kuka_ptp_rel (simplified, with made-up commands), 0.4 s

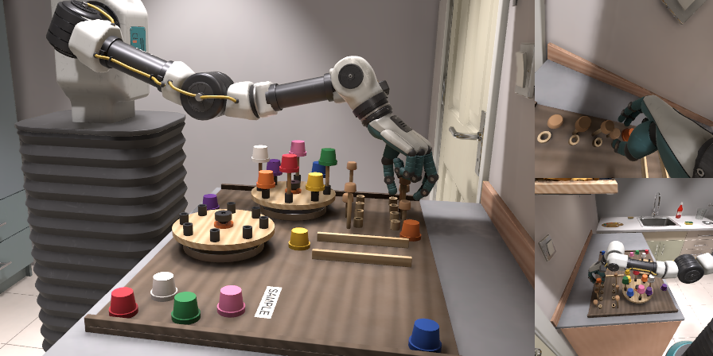R joints 63 5 40 -9 -67 17, 724 -311 78, 0 0 -100, 94 -34 0, 32, tips 15 23 125, 23 71 126, 6 70 126, -10 40 66, -22 39 60. Torso joints 365. Base. Camera 664 -1267 350, -19 95 -26, 98 20 0

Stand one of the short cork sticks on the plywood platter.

PTP_REL {A1 -0.67, A2 0.01, A3 -2.41, A4 -0.19, A5 3.05, A6 0.54}
GRIP(24.1)
SET_thumb({thumb_x -0.1, thumb_y 7.3, thumb_z -0.1})
SET_index({index_x 0.0, index_y -6.9, index_z 0.0})
SET_middle({middle_x 0.0, middle_y -6.1, middle_z -0.1})
